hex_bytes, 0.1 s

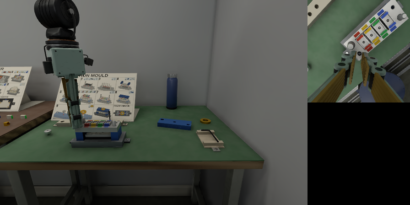R -279 210 497, 0 100 0, 63 0 -77, 14. Base. Camera 1089, 0 28 96, 100 1 0

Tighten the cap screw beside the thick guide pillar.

7FB80F7FF802801708EB2800800800
